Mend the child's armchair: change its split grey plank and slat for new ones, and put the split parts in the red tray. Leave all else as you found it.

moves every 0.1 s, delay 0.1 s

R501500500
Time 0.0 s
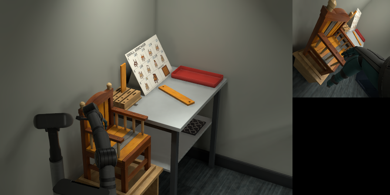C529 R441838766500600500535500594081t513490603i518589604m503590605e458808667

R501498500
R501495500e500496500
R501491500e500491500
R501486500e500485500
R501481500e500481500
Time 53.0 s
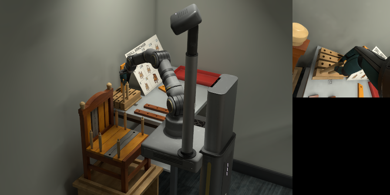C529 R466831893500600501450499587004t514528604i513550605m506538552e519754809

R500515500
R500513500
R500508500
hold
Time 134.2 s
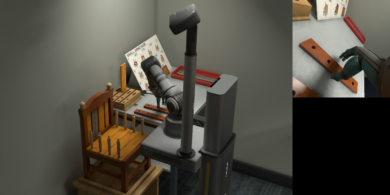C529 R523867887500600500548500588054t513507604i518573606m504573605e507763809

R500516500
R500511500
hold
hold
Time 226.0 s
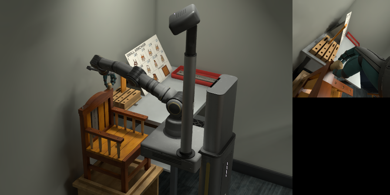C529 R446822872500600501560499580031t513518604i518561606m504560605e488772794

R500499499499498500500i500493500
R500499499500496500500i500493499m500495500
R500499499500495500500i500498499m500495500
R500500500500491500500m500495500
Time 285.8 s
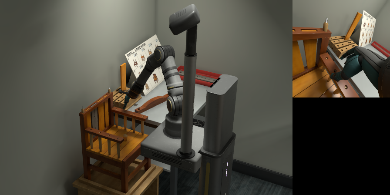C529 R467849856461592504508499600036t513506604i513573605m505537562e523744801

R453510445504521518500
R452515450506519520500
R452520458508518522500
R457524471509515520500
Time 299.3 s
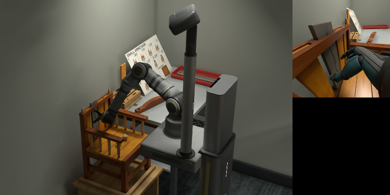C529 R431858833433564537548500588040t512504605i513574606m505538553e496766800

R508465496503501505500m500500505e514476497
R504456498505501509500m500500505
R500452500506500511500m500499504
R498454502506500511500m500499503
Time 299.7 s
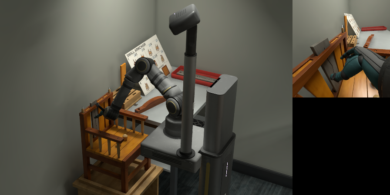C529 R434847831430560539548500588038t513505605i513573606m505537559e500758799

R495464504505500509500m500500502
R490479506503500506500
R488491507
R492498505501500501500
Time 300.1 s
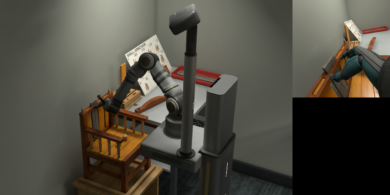C529 R432833832423548542548500588038t512505605i513573606m505537562e504751796

hold
hold
R500500500
hold
R498500501t500497500i499503500
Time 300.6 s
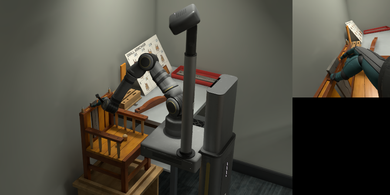C529 R430833834423547543548500588038t512505605i513573606m505537562e503752796

R495501503
R493501504i500503500
R491501505
R493500504500500501500
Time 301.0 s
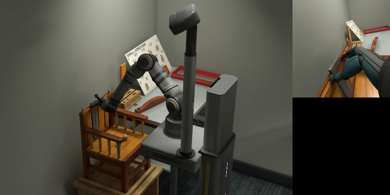C529 R428833834423547543548500588042t512502605i513576606m505537562e503753797

hold
hold
R500500501
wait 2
R500499501t500504500i500497500
R499499501499500499500
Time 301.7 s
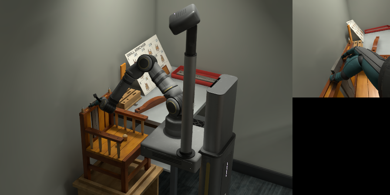C529 R427833835423547543548500588042t512502605i513576606m505537562e502754797

Rt500504500i500497500
Rt500504500i499497500
Ri499497500
Rt500503500i500497500
Rt500498500i500497500
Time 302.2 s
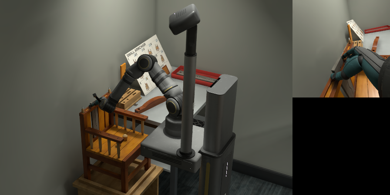C529 R426833835423548542548500588035t512507605i512572606m505537562e502754797

Rt501501500i501500500
Rt501507500i501495500m500500499
R500499501t501514499i501490499m500500497
R500495501t501514499i501488499
R501489501t501515498i501486498m500500497
R501481500m500500497
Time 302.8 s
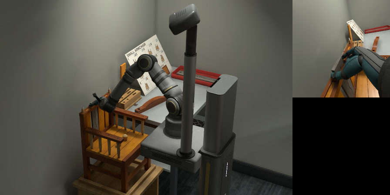C529 R426832835423548542548500588033t513508605i513570605m505537560e502754797

R501475500
R500467500m500500497
R500461501
R500454501
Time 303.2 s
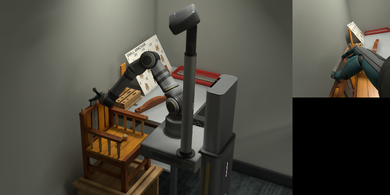C529 R427823835423548542548500588032t513509604i513570605m505537556e506749795

R500451500i501486499m500500498
R500450500e522479485
R500450500
R500450501m500501498
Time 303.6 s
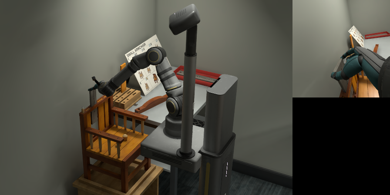C529 R427806835423548542548500588032t513509604i513570605m505537554e513740789

R500449501
R500449501
R500450500
R500455501
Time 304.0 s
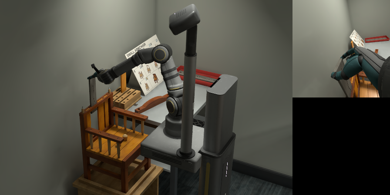C529 R427788835423548542548500588033t513509604i513570605m505538553e520734782

R500462500
R500476501
hold
hold
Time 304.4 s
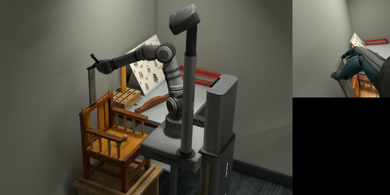C529 R427776835423548542548500588033t513509604i513570605m505538553e524732778

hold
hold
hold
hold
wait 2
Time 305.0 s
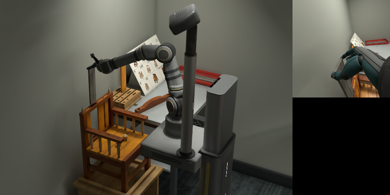C529 R427776835423548542548500588033t513509604i513570605m505538553e524732777

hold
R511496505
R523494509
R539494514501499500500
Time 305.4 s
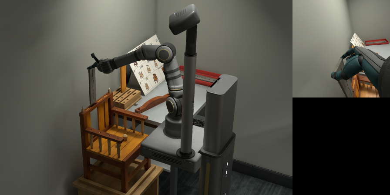C529 R428776836423548542548500588033t513509604i513570605m505538553e524731777

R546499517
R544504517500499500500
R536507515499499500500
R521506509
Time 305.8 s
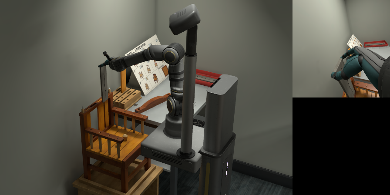C529 R443775842422547541547500588033t513509604i513570605m505538553e533728767

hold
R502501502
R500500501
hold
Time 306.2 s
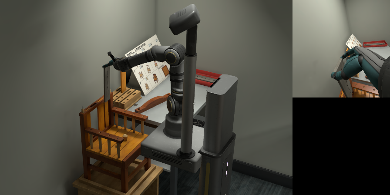C529 R447777843422547541546500589033t513509604i513570605m505538553e535727763

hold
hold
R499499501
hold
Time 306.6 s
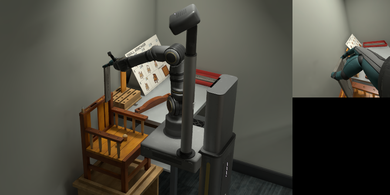C529 R447777843422548541547500589033t513509604i513570605m505538553e535727763

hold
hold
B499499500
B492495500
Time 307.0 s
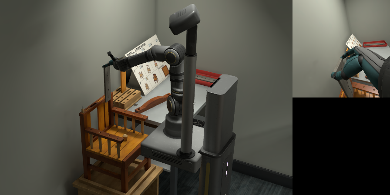C529 R447776843422548541547500589033t513509604i513570605m505538553e535727763

B480487500
B466478500
B457472501
B455471501
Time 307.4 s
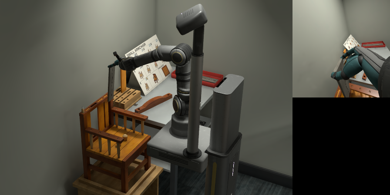C529 R457777844422548541547500589033t513509604i513570605m505538553e543727764

B460474501
R498500500 B472481500
B487490500
B497493500
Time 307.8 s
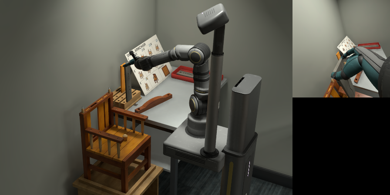C529 R476776845422547541546500589033t513509604i513570605m505538553e562727765

B500488500
B500478500
B500467500
B500458500
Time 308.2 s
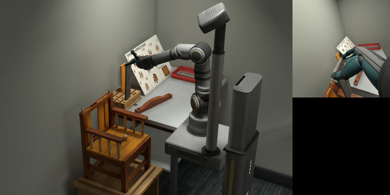C529 R477776850422547541546500589033t513509604i513570605m505538553e565727769

B500449500
B499442500
B499436500
B499432500
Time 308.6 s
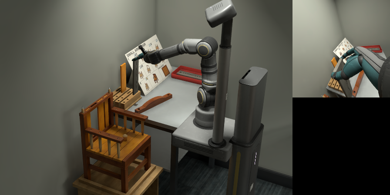C529 R488776868422548541546500589033t513509604i513570605m505538553e575727786

B499428500
B499425500
B499424500
B499425500
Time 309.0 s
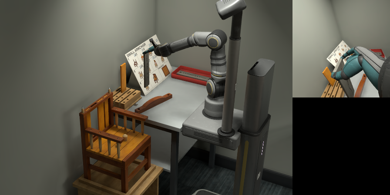C529 R503776894422548541546500589033t513509604i513570605m505538553e589727811

B499428499
B499431499
B500436500
B500441500
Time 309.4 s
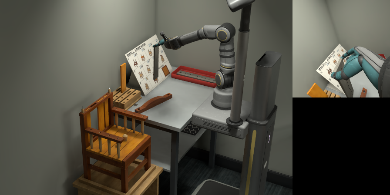C529 R517776919422548541546500589033t513509604i513570605m505538553e604727836

B500449500
B499457500
Rt503514499 B499466500
B500475500
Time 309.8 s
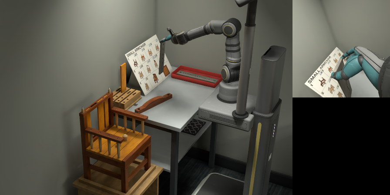C529 R527776936422548541546500589033t513509604i513570605m505538553e614727855

B500485500
hold
hold
Rt500514499
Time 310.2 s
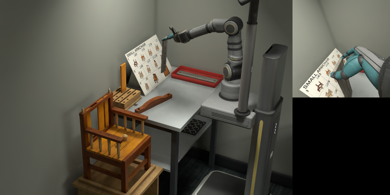C529 R530776941422548541546500589033t514509605i513570605m505538553e618727861

hold
hold
R510504508499500499500
R521509516499500497500
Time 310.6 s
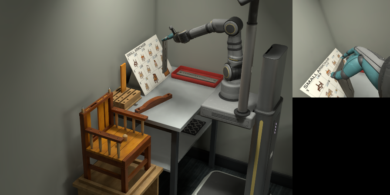C529 R530776940422548541546500589033t513509605i513570605m505538553e618727861

R536514527498501496500
R545516533497501495500
R551516537497502495500
R552516538497502494500
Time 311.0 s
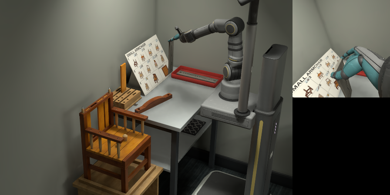C529 R542781950425552540547500588033t513509605i513570605m505538553e619727859

R553517537497502494500
R553517537496502493500
R553517537496502493500
R553516538496502493500
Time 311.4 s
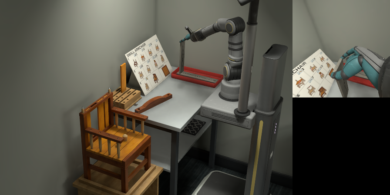C529 R561787963430559539549500587033t513509605i513570605m505538553e620727861

R553516538496502494500
R553517537496501493500
R553518537496501493500
R552519537496500493500
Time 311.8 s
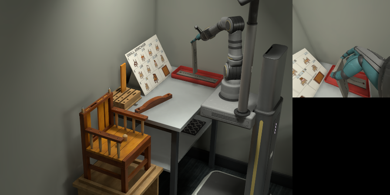C529 R580794976436567537550500586033t513509605i513570605m505538553e621728868

R551520536496500493500
R548520534496500493500
R541518529497500493500e508510529
R531515523498500495500t500514498e508509523
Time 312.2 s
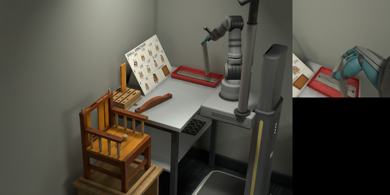C529 R598801989442574533550501587033t513509605i513570605m505538553e623731879

R519509514499500497500e506506514
Re502503506
hold
hold
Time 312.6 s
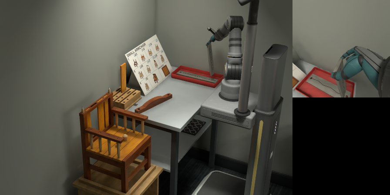C529 R605804993444576532550500587033t513509604i513570605m505538553e625733886

hold
R498513499
R496524499500501499500
R490530503499501499500
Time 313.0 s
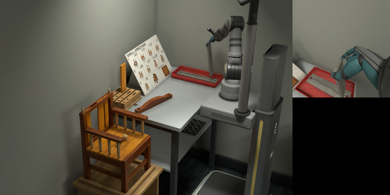C529 R604807993444577532550500587033t513509604i513570605m505538553e626733886

R482524509499501498500
R477520512498500497500
R477517513497500495500
R479515513496500495500
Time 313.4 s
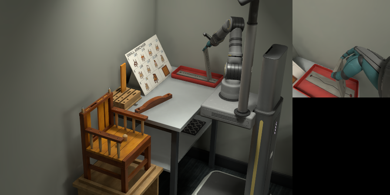C529 R599815996447578531551500586033t513509604i513570605m505538553e627737893

R478515513496500493500
R478515514495500491500
R477514514495500490500
R474517515496501491500
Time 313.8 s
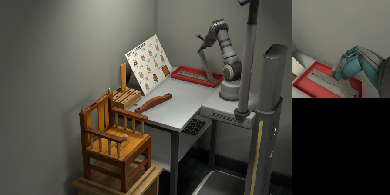C529 R591821999453584526550501587033t514509604i513570605m505538553e605743896

R471522517497501493500
R469528518498501495500
R469532519498500496500
R471535517
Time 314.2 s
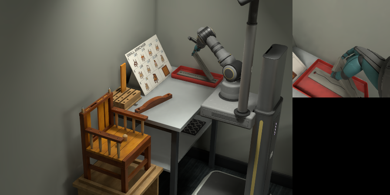C529 R581829999461589523551500586033t513509604i513570605m505538553e588756899

R474538516
R477541513
R480542512500500500500
R484542510500500499500
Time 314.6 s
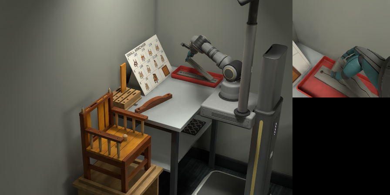C529 R572843999462590522550500586033t513509604i513570605m505538553e582771904

R487541509
R491537506
R494530504
R497524503
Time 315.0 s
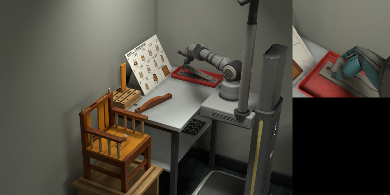C529 R567858999463591521550500586033t513509604i513570605m505538553e581786908

R498521502500500500500
R498521501t499514499
R498521501
R499516501
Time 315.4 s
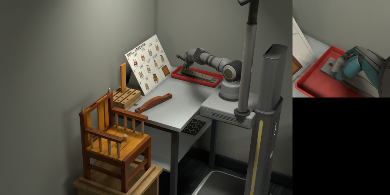C529 R566866999464591521550500586033t513509604i513570605m505538553e582793909

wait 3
Rt500510499i501491499
R500499500t500502500i500498500
Rt500499500i500501500
R500496500t500499500i500501500
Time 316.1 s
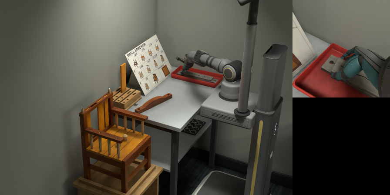C529 R566869999463591521550500586034t512508604i513571605m505538553e583796910

R500486500t500498500i500502500
R499473500t500498500i500502500
R499460500502501504500t500493500i500507500m500499502
R499454501505502508500t501492500i500508500m500500505e496462494
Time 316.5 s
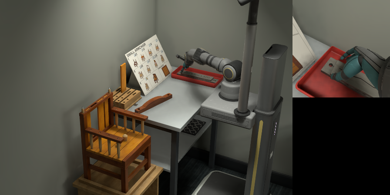C529 R566863999463590522550500586038t512506605i513573605m505538553e582793909

R497451502509504515500m500500506e502454494
R495453502512505519500m500500505e514449498
R493458503512505518500m500500504
R493465503509504514500m500499504
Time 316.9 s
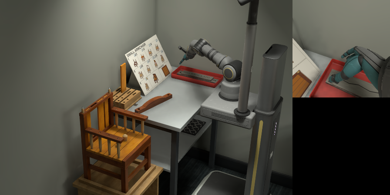C529 R564846999449579533555500584048t513498604i513580605m505537559e583778907

R494478502505502508500
R497489501
R499497500501500501500
hold
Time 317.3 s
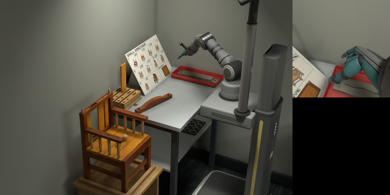C529 R562838999442572540557500582048t513498604i513580605m505537562e590768909

hold
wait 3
R500501500
hold
R501500500
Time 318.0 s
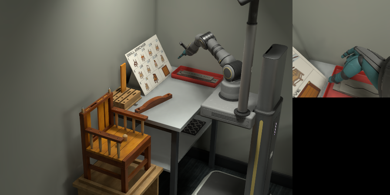C529 R562838999442571540557500582048t513498604i513580605m505537562e591768909

hold
hold
R500500500
hold
B500502500
